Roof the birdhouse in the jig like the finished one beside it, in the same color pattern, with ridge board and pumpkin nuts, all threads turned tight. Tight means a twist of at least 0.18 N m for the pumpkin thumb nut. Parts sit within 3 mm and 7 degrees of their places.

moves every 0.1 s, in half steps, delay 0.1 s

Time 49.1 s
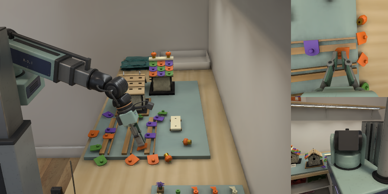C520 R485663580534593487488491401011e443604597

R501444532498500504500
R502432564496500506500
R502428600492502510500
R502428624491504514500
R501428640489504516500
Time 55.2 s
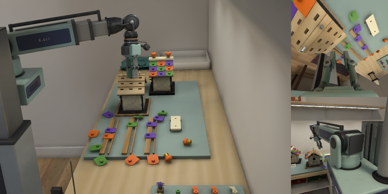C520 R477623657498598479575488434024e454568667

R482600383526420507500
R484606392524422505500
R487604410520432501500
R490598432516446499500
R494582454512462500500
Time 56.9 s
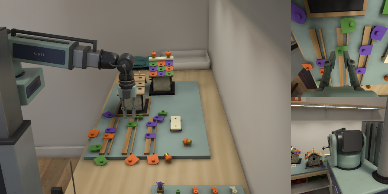C520 R473656628500600500600500492024e448595631

R500532496
R500518498
hold
hold
hold
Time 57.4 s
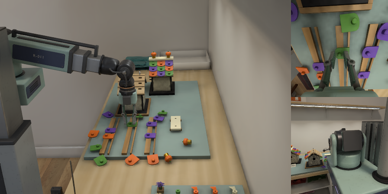C520 R473662627500600500600500492024e448600630

R500500500500500500476
hold
hold
hold
hold
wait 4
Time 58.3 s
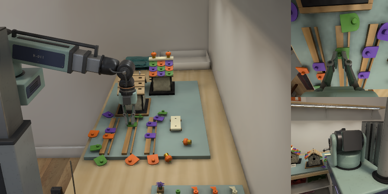C520 R473662627500600500600500492011e448600630

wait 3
R500484500
R500464504500504500500
R503434518494518500500
R503410538488534500500
R504392564482554499500
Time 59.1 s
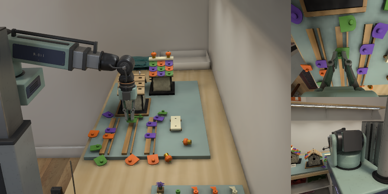C520 R473655629500600499599500487011e448596631

R505382584478566497500
R506378600476574493500
R506378610476576491500
R506384620476578487500
R507394628475578485500
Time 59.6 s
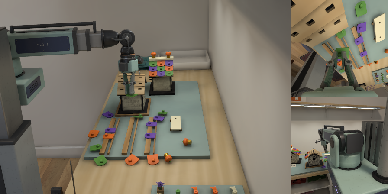C520 R474632646499599483583491445011e449578651

R509410636475578483500
R509430644475578481500
R509458652473578477500
R510486658473576475500
R509516654473572475500
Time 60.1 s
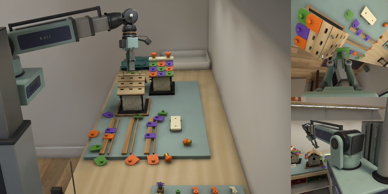C520 R476616675498594466541469414011e453565681

R509540640475566475500
R506556610479556477500
R503564576483546481500
R501556538490530486500
R500544510
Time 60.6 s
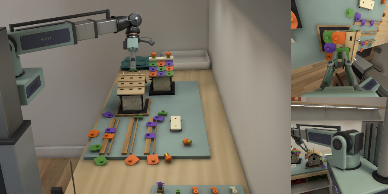C520 R477625698496588452498452412011e458574711

R500526498
hold
hold
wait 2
R500502498
R498504496
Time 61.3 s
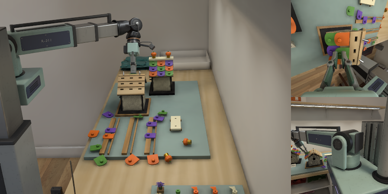C520 R477630699496587451493451413011e459579713

R498506494
R498508494
R500510494
R500512494
R500510494
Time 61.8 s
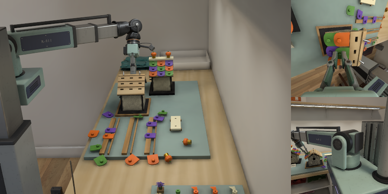C520 R477631698496587451493451413011e458580712

R500510494
R500508496
hold
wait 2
R500502500500500500510
R500502498500500500506
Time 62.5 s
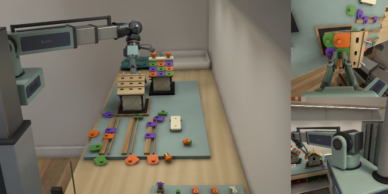C520 R477632697496587451493451413011e458582711

hold
hold
hold
hold
R500492504
R500480512
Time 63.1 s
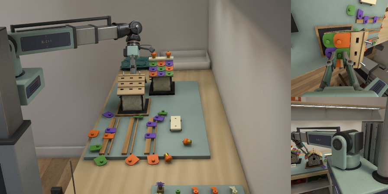C520 R477633696496587451493451413017e458582711

R502458514502494502500
R506432512506484508500
R509414484513470516507
R516410443519454521500
R521428403523444525500
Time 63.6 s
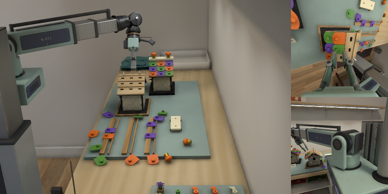C520 R478621697496589454504455411017e459574711

R524454377525436527500
R527482365525432525500
R529506363525430523500
R531528363525430519500
R531544365525428517500
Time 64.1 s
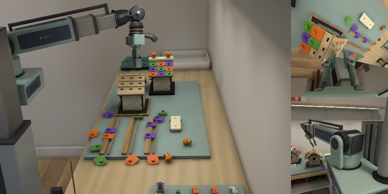C520 R483615672497595470550475417024e461563685

R531560369525428515500
R529572373524426513500
R530584379524426509500
R530594385522426507500
R528600395522428505500
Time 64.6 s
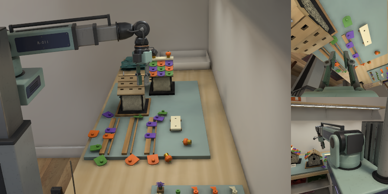C520 R490628646498599486586494450024e465571655

R525602409520432503500
R519598427518442501500
R514588447512458500500
R509572466508472498500
R503554482
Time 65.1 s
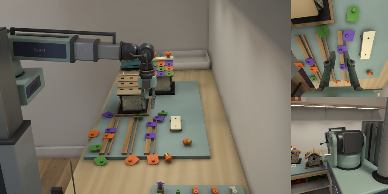C520 R494648630500600499599500488024e469588633

R500536492
R500520498
hold
hold
hold
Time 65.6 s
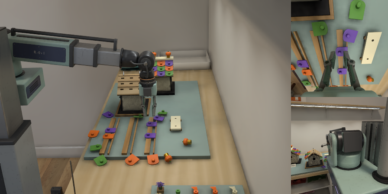C520 R494654629500600500600500493024e469594631

R500506492
R499516484500500502500
R499530482
R499540484
R500538492
R500530496
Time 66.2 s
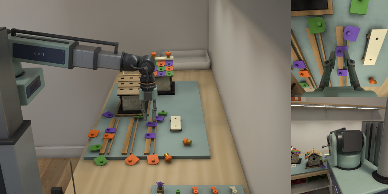C520 R494659626500600500600500492024e470597629

R500518498
hold
hold
hold
R500500502500500500476
hold
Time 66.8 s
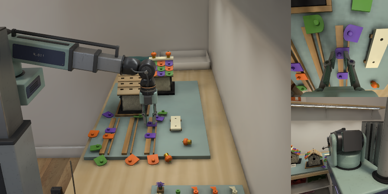C520 R494662625500600500600500493024e470601628

hold
R500500500
hold
hold
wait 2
R500486500
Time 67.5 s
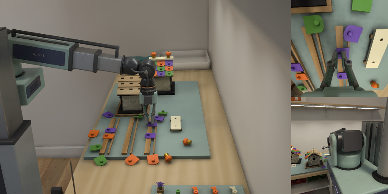C520 R494662626500600500600500493011e470601628

R498466502500502500500
R495438514496512500500
R487416530492526500500
R478398555486544498500
R471388573480558497500
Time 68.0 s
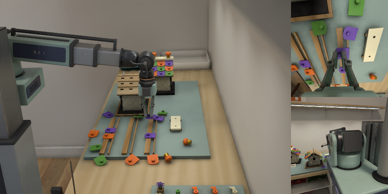C520 R493652628499600497599500484011e469594631

R465386591478566495500
R464388601478570495500
R462394609478570493500
R462400613478570491500
R462410621476570487500
